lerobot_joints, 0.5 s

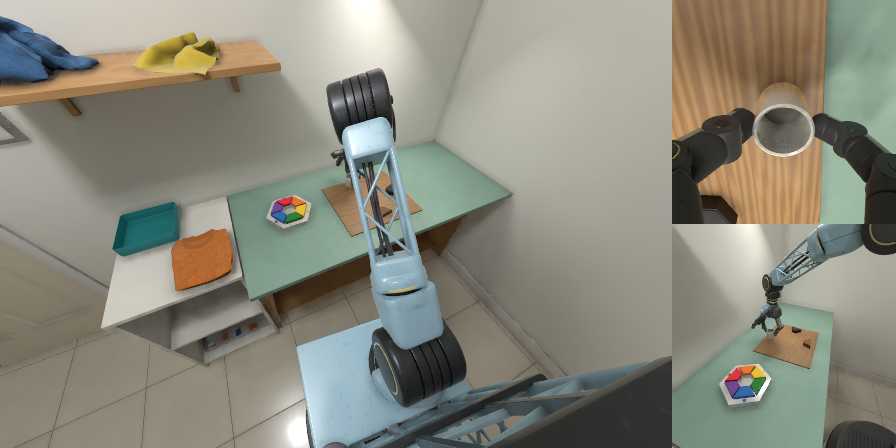R joints -2 45 -22 79 19 57 -25, 839 -158 74, 4 0 -100, 100 1 4, 43, tips 0 -35 176, 30 111 168, 0 31 178, -30 111 168. Torso joints 353. Camera 15 179 742, 63 -20 -75, -30 -95 0
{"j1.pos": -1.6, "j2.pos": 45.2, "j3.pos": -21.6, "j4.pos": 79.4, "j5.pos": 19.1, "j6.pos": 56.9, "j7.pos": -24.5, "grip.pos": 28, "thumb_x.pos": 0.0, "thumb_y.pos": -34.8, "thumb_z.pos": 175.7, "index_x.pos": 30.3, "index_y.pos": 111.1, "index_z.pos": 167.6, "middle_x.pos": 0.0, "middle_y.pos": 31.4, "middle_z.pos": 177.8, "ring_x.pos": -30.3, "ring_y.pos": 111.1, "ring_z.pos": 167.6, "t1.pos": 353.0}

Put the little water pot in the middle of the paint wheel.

{"j1.pos": -11.7, "j2.pos": 39.2, "j3.pos": -23.2, "j4.pos": 87.0, "j5.pos": 18.1, "j6.pos": 55.4, "j7.pos": -17.1, "grip.pos": 19, "thumb_x.pos": 0.0, "thumb_y.pos": -23.3, "thumb_z.pos": 172.8, "index_x.pos": 30.3, "index_y.pos": 98.3, "index_z.pos": 175.3, "middle_x.pos": 0.0, "middle_y.pos": 15.2, "middle_z.pos": 173.7, "ring_x.pos": -30.3, "ring_y.pos": 98.3, "ring_z.pos": 175.3, "t1.pos": 352.9}
